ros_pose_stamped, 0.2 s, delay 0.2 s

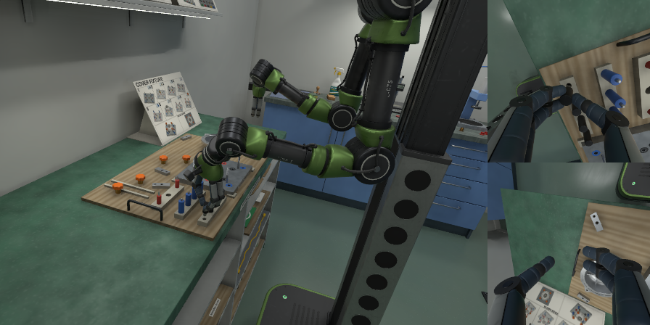R 468 -338 204, 9 -33 -94, -24 91 -34, 42, tips 0 -30 145, 12 29 147, -12 29 147. L 419 291 81, 0 0 -100, 91 -41 0, 7, tips 0 12 144, 12 -13 145, -12 -12 146. Base. Camera 142 983 560, 23 -88 -41, -94 -31 12
right_pose: {position: {x: 0.4683, y: -0.3381, z: 0.2039}, orientation: {x: -0.129, y: 0.976, z: -0.172, w: 0.024}}
right_gripper: {position: 0.0417}
right_thumb: {thumb_x: 0.0000, thumb_y: -0.0299, thumb_z: 0.1453}
right_index: {index_x: 0.0115, index_y: 0.0289, index_z: 0.1466}
right_middle: {middle_x: -0.0115, middle_y: 0.0289, middle_z: 0.1466}
left_pose: {position: {x: 0.4194, y: 0.2908, z: 0.0809}, orientation: {x: 0.840, y: 0.542, z: 0.001, w: 0.000}}
left_gripper: {position: 0.0071}
left_thumb: {thumb_x: 0.0000, thumb_y: 0.0117, thumb_z: 0.1438}
left_index: {index_x: 0.0115, index_y: -0.0126, index_z: 0.1453}
left_middle: {middle_x: -0.0115, middle_y: -0.0123, middle_z: 0.1460}
base: {forward: 0.0000, left: 0.0000, turn_left: 0.000}

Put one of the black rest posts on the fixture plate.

right_pose: {position: {x: 0.4681, y: -0.3382, z: 0.2040}, orientation: {x: -0.129, y: 0.976, z: -0.172, w: 0.023}}
right_gripper: {position: 0.0418}
right_thumb: {thumb_x: 0.0000, thumb_y: -0.0297, thumb_z: 0.1458}
right_index: {index_x: 0.0115, index_y: 0.0294, index_z: 0.1469}
right_middle: {middle_x: -0.0115, middle_y: 0.0294, middle_z: 0.1469}
left_pose: {position: {x: 0.4292, y: 0.2319, z: 0.1386}, orientation: {x: 0.930, y: 0.367, z: -0.002, w: 0.002}}
left_gripper: {position: 0.0000}
left_thumb: {thumb_x: 0.0000, thumb_y: -0.0003, thumb_z: 0.1385}
left_index: {index_x: 0.0115, index_y: -0.0027, index_z: 0.1414}
left_middle: {middle_x: -0.0115, middle_y: -0.0005, middle_z: 0.1411}
base: {forward: 0.0002, left: 0.0000, turn_left: 0.000}
